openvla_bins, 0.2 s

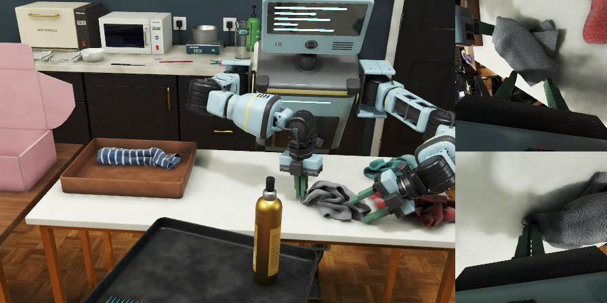R 211 122 1281, 7 92 38, 87 13 -48, 4. L 349 152 1174, -72 48 50, 61 78 13, 52. Base. Camera 1477, 1 -90 -43

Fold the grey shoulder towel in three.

128 128 128 128 128 128 9 126 128 129 128 128 128 121 128 128 128
